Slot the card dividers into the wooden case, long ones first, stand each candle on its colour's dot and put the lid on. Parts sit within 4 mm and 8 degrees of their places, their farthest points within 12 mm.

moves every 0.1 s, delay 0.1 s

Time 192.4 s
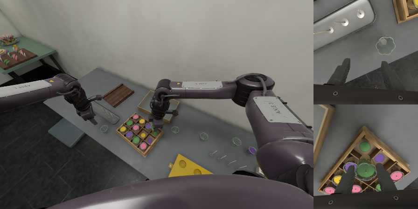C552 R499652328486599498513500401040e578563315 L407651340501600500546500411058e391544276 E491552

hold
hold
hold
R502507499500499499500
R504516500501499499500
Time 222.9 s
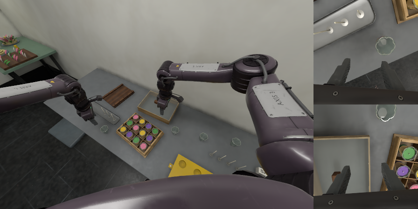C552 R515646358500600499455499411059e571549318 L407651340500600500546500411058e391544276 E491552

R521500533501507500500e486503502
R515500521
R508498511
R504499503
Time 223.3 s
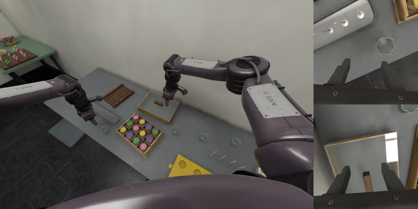C552 R524647373500600500445500416059e568551318 L407652340501600500546500411058e391545276 E491552

hold
hold
hold
hold
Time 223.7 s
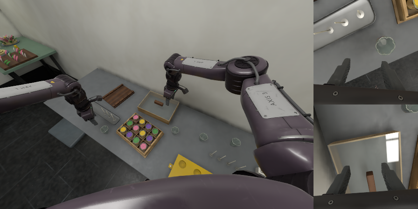C552 R524647374500600500445500416059e568551319 L407652340501600500546500411058e391545276 E491552

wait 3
B503501503
R501499498 B511505513
R500500499 B520509526
B525511532
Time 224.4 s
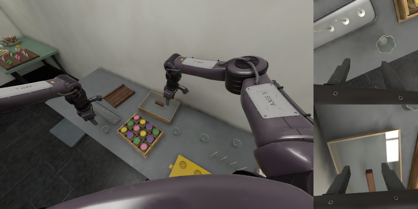C551 R524647374500600500445500416059e566551320 L406652340500600500546500411058e390545278 E491552

B523510529
B516507519
hold
R507495492
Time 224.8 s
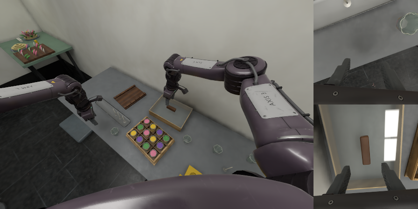C552 R525648373501600499445500416059e569551316 L407654339501600499546499411058e394545274 E491552

hold
hold
hold
hold
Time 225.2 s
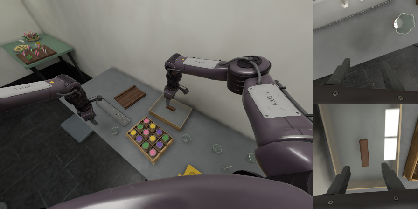C551 R524647374499600501445500416059e567551320 L406651340500600501546500411058e390545277 E491552

hold
hold
hold
hold
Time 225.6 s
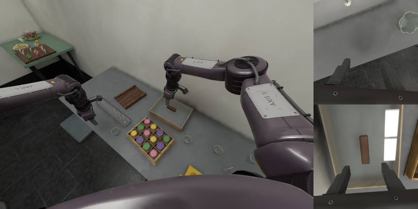C552 R524647373500600500445500416059e568551318 L407653339501600500546499411058e392545275 E491552

R506506496
R508516494
R510528493
R510535493
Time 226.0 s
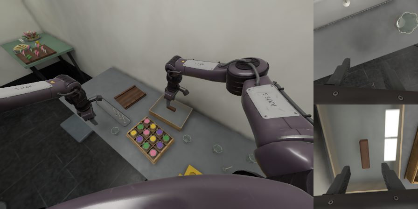C552 R526651373500600500445500416059e569553319 L407652340501600500546500411058e391545276 E491552

R507531495
R503520497
R501509498
hold
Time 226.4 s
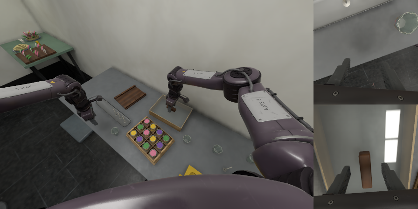C552 R528664371500600500445500416059e569560318 L407652340500600500546500411058e391545276 E491552

R501500498
hold
R501499499500500500460
R501499499500500500460
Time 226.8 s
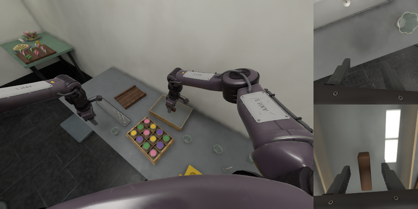C552 R528665371500600500445500416059e569560318 L407652340501600500546500411058e391545276 E491552

R501499498500500500460
hold
R501499498501500500460
R501499499501500500471
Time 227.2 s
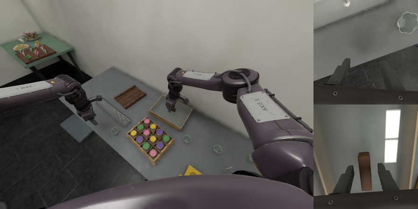C552 R528665371500600500445500416038e569560318 L407652340501600500546500411058e391545276 E491552

R501499499
hold
R501498498
R501492498
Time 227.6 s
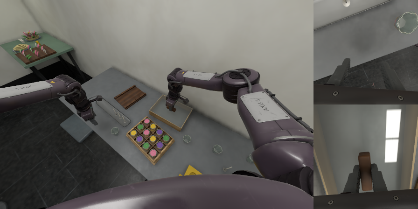C552 R528665371500600501445500416020e569560318 L407652340501600500546500411058e391545276 E491552

R501484499
R500471498
R498461496e505479501
R493461489500501501500e506479501
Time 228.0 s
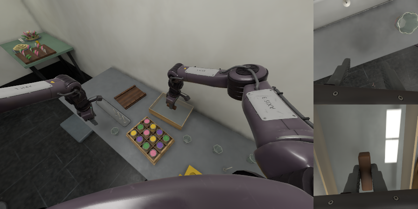C552 R528656371500600501445501416020e572557317 L407652339501600500546500411058e391545276 E491552

R487468479499502500500
R480479470500503500500
R473489464500503500500e497490501
R471494461500504500500e492490502
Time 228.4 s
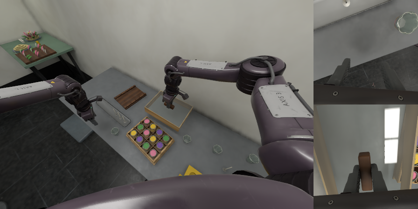C552 R521645361500600501442501419020e576550317 L407653340500600500546500411058e391545276 E491552

R470497459499504500500
R471499459499504501500e487499503 Le503501503
R471499459500504500500e482495503
R472498460500504500500e480500503
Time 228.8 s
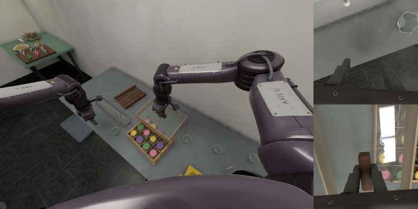C552 R508643343500600501437500423020e573547318 L407652340501600500546500411058e392545276 E491552

R471499460500504501500e481503503
R473502462500503501500
R477505466499502500500
R484507477
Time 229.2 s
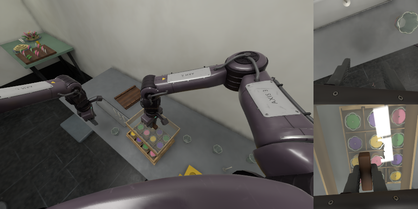C552 R495645326500600501432500426020e565548319 L407653340501600500546500411058e392545277 E491552

R492507487
R498504495
R501500498
hold
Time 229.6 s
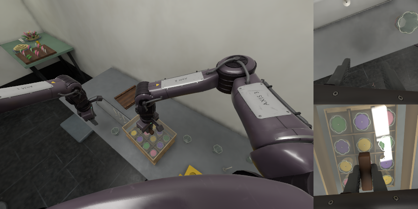C552 R492648321500600500432500427020e560551319 L407653340501600500546500411058e392545276 E491552

hold
R502506498
R503514498
R503517499
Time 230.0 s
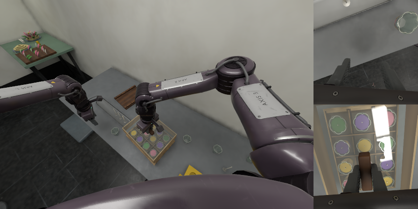C552 R492650321500600500432500427020e560552319 L407653340501600500546500411058e392545277 E491552

R502517500
R502517499501500500500
R501516499
R501514499
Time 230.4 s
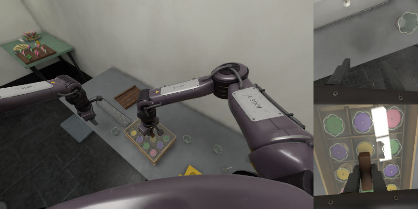C552 R492660321500600501432501427020e558558319 L407653340501600500546500411058e392545276 E491552

R501512499e494504500
R501506499e496502500
R501500499e498500500
Re498500500
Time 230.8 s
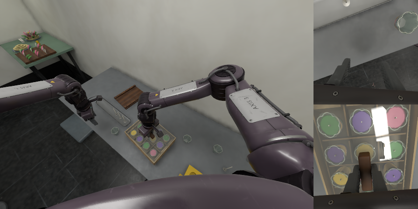C552 R492663321500600501432501427020e558558319 L407652340501600500546500411058e392545276 E491552

hold
R501500499500500500538
hold
hold
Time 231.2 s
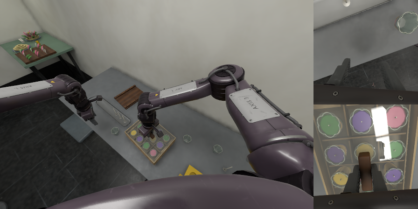C552 R492662322500600501432500427020e557558319 L407652340501600500546500411058e392545276 E491552

hold
hold
hold
R502498498
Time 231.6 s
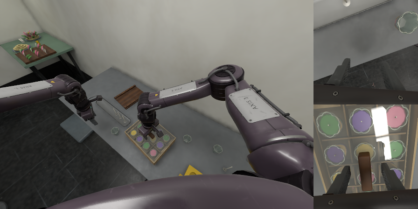C552 R492663321500600501432501427058e557558319 L407652340501600500546500411058e392545276 E491552

R502493498
R501487499
R501475500
R502464499
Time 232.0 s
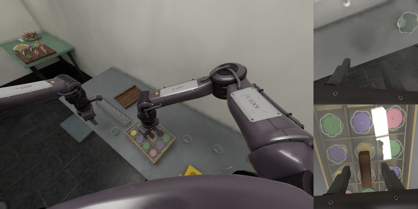C552 R492659321500600501432501427058e558557319 L407652340501600500546500411058e392545276 E491552

R505459495
R507458492e510471500
R511463488e509463498
R514472484e508464496
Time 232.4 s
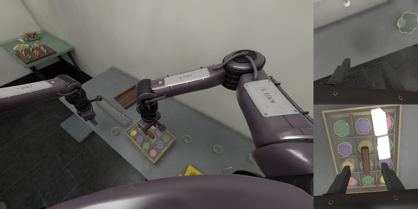C552 R495639318500600501432501427058e563543319 L407653340501600500546500411058e392545276 E491552

R512483485e507477496
R509492489
R506497494
hold
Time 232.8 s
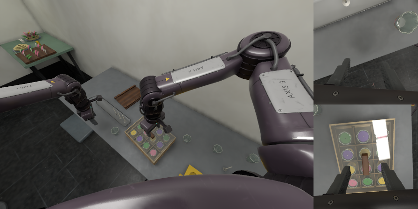C552 R499634314500600501432501427058e566536318 L407652340501600500546500411058e392545277 E491552

hold
hold
hold
hold
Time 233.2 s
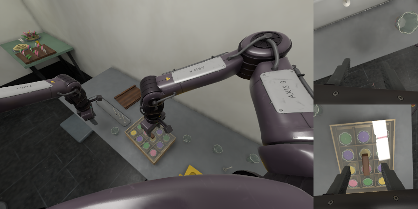C552 R499634314500600501432501427058e566536318 L407652340501600500546500411058e392545276 E491552

hold
R501500499
hold
hold
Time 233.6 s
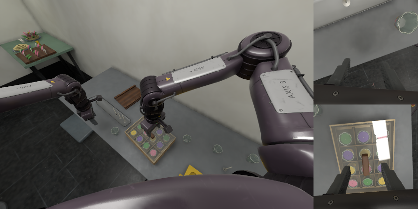C552 R499634314500600501432500427058e566536318 L407652340501600500546500411058e392545276 E491552

hold
hold
hold
hold
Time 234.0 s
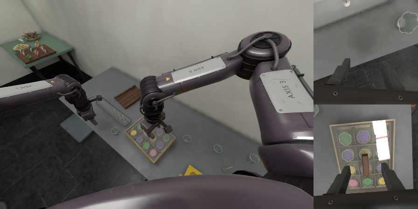C552 R499634314500600501432501427058e566536318 L407652340501600500546500411058e392545276 E491552

done
